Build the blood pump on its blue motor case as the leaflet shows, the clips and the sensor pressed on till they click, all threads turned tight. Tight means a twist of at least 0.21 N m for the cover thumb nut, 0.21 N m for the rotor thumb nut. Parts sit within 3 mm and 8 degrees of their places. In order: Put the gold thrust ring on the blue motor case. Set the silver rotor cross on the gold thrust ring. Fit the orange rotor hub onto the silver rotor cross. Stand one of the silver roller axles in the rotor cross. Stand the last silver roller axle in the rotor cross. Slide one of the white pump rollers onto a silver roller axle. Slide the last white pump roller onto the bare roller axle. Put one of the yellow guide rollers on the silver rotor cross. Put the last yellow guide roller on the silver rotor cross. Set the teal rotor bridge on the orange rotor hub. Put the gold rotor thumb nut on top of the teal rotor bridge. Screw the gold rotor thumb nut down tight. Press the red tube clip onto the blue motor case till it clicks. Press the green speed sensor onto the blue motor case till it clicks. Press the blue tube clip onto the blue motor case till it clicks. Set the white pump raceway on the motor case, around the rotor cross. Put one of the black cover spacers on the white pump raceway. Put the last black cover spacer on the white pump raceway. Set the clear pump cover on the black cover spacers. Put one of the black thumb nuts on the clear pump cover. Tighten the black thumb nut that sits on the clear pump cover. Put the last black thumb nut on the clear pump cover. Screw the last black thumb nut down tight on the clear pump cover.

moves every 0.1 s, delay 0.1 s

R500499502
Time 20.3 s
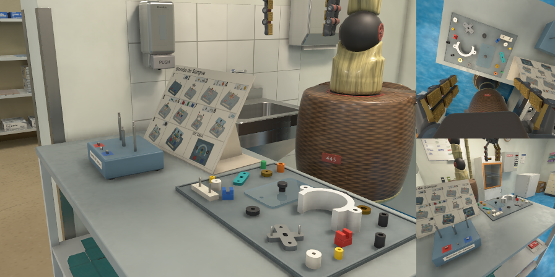C516 R549501477500600500421500561132e608394554

R502499501
R504499499500500500460
R508507494500502500460
R513519490500504500460
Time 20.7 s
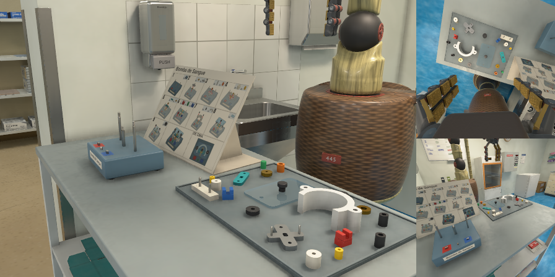C516 R550502476499600500421500561131e608394554

R518532486500507500460
R521540482499509500460
R523544481499510500460
R524546482499510500460
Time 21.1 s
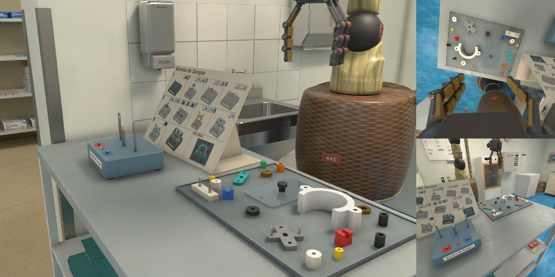C516 R557516469499600501428499569100e606396548

R524546482499510500460
R524546482499511500461
R523546482499511500500
R523547481498510500500
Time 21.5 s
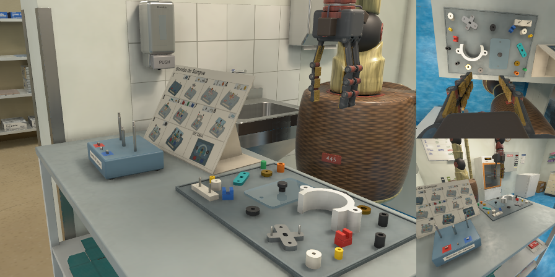C516 R566533462499600501437499578068e604401536

R523547481498510500500
R523546482499511500500
R522545482499511500500
R521544483498510500500
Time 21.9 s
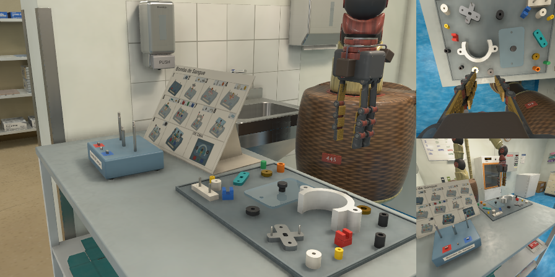C516 R575553453499600501450499586047e602409522

R519538486498508499500
R515531489498506499500
R509522493
R505515496499502500500
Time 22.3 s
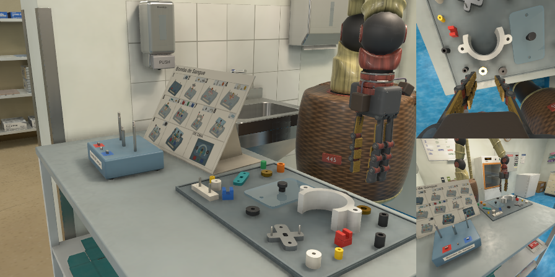C516 R584570446499600500461499592047e602418509

R502509499
R501505500
hold
hold
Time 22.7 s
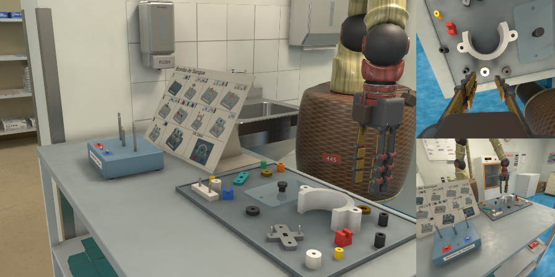C516 R585575445499600500462500592047e602421506

hold
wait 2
R499498502
R499497503
hold
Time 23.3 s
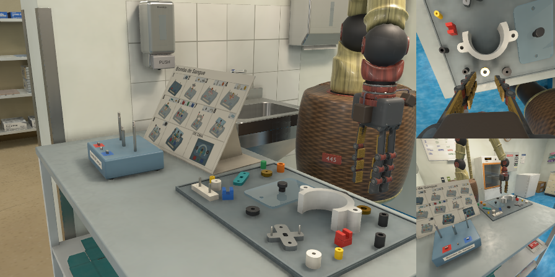C516 R584575446499600500462500592047e602421506

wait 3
R500498501
hold
hold
R500503501
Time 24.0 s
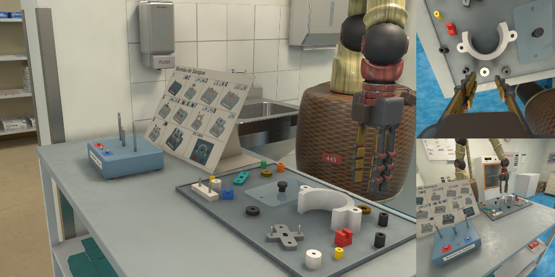C516 R584574446499600500462500592047e602421506

R499508500500499500500
R498516499
R497520498
R498522500
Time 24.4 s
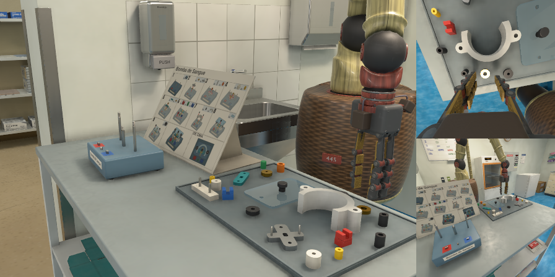C516 R584579445499600500461500592047e601423503

R500520501
R500514501
R500509502
R500505502
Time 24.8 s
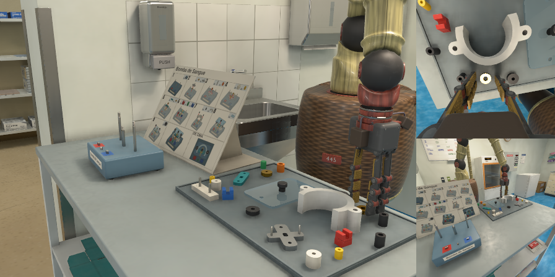C516 R584587445499600500461500592047e600429498

R500503502
hold
hold
R500498502500500500469
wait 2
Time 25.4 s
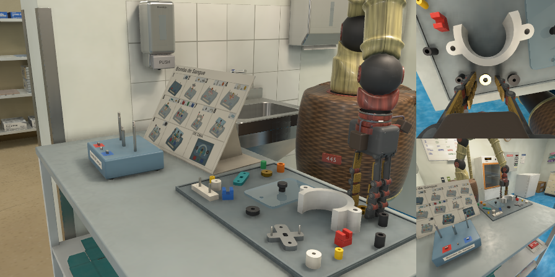C516 R584589445499600500461500592047e599430498

R500499501
hold
hold
hold
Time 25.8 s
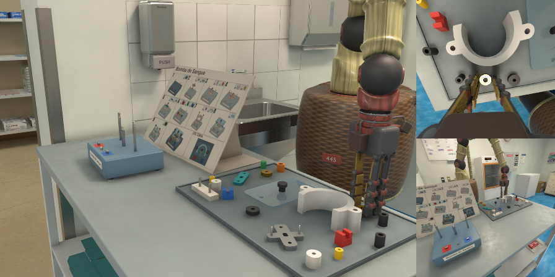C516 R584589445499600500461500592029e599430497

hold
hold
hold
hold
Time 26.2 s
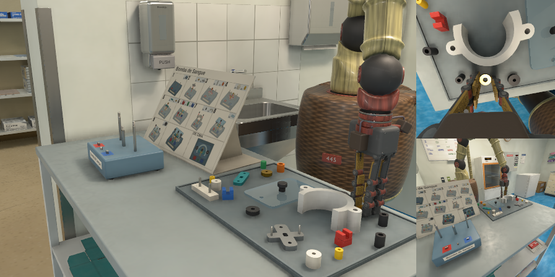C516 R584589445499600500461500592027e599430497

hold
R500491501
R499483502
R497469503
R492461506
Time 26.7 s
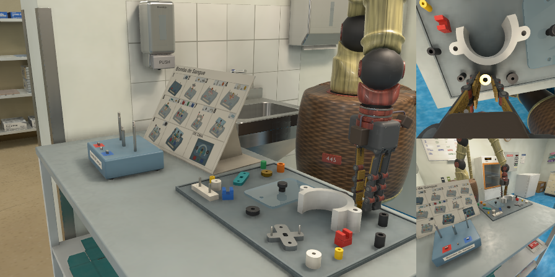C516 R583585445499600500461500592027e600428499

R479458512
R467463520
R456471525
R451478527
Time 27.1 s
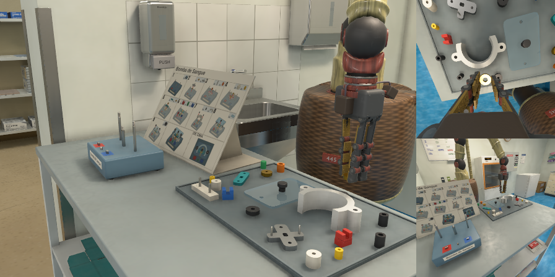C516 R574570450500600499461500592027e598419510

R449484528
R449488530
R449489531500501501500
R448490531
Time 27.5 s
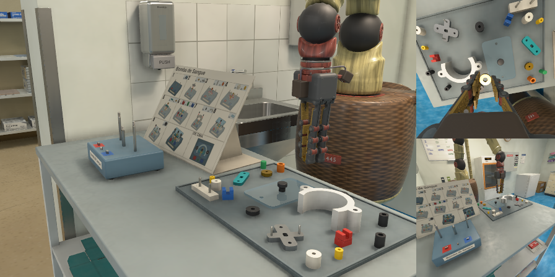C516 R553564462500600499461501592027e590415519

R448490531
R448490530501501501500
R448489530
R447489530
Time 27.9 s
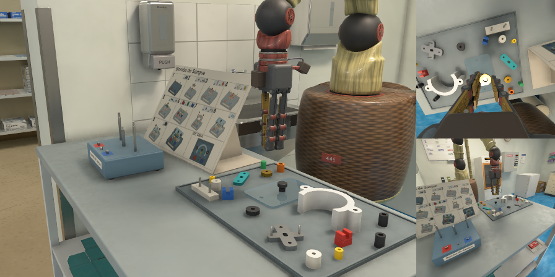C516 R535561472500600499462501593027e582414526

R448490530
R448490530
R448490530
R447490530500501501500
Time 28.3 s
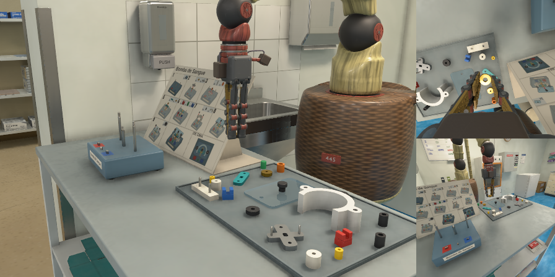C516 R514557484500600499463501593027e573414531

R448490530
R449490530
R449490530
R449490530501501501500
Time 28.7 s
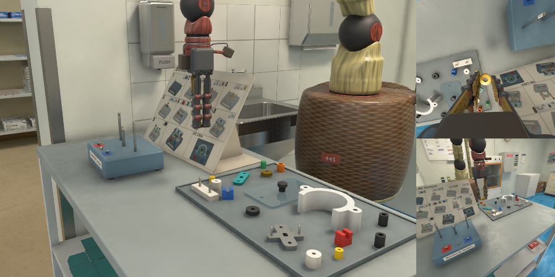C516 R490553497500600499463501593027e563417537

R449490529
R450489529
R450490529
R450489529
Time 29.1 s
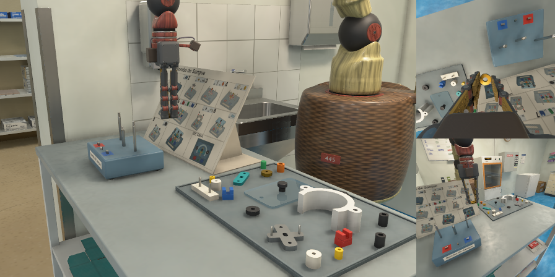C516 R469549509500600500464500593027e552422541

R450491529
R451494529500501501500
R454500527
R459506524
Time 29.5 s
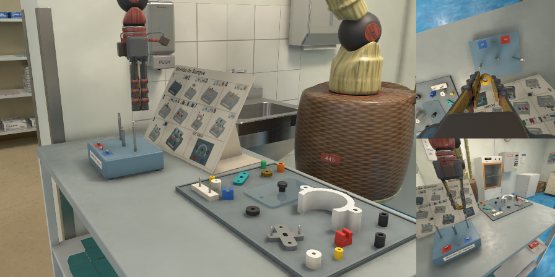C516 R448547521500600500465501594027e541430546

R471514518
R482520511
R494519505
R500514501
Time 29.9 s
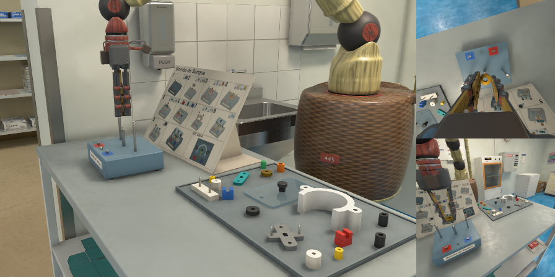C516 R436554528500600500465500594027e531440549

R502507499
R503504499
R501501500
hold
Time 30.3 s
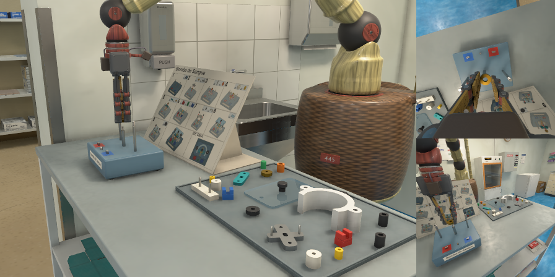C516 R436557527499600500465500594027e530443549

hold
hold
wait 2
R503498499
R504497499
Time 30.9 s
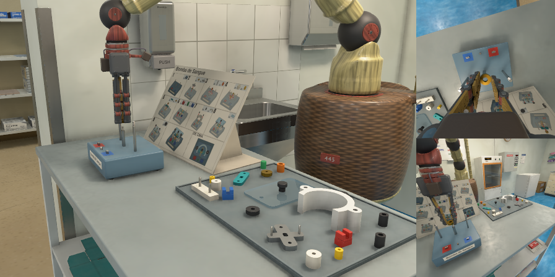C516 R436558527499600500465500594027e530443549

R504497499
hold
hold
hold
